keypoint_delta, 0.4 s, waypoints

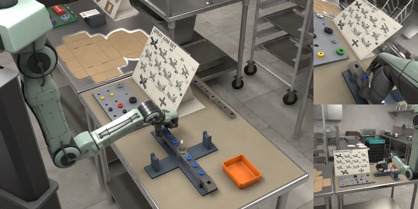R -12 1219 1347, 5 100 7, 55 -8 83, 5, tips 23 39 127, 24 72 130, 8 54 76, -13 52 68. Base. Camera 1265, -3 62 78, 100 4 0

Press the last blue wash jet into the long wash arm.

R500500501501499502496500495t500499500i499500500m500500500r500499500 B500500500
